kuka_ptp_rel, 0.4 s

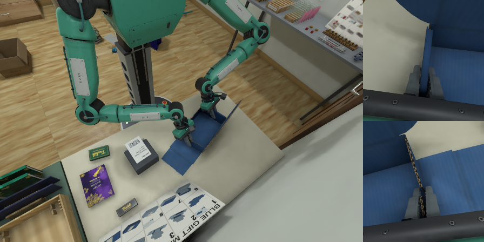R joints 21 23 -56 102 5 -71 49, 548 -65 825, 55 10 -83, 18 -98 0, 9. L joints 61 34 -110 111 22 -82 109, 500 156 836, 50 19 -84, 23 -97 -8, 13. Torso joints 772. Base. Camera 749 -364 1613, -36 37 -86, 61 79 9

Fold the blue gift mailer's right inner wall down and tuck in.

R: PTP_REL {A1 5.31, A2 -0.91, A3 3.08, A4 2.31, A5 14.25, A6 -14.86, A7 -5.05}
R: GRIP(9.5)
L: PTP_REL {A1 -0.29, A2 -0.02, A3 -0.03, A4 -0.37, A5 -0.26, A6 0.28, A7 0.00}
L: GRIP(11.5)
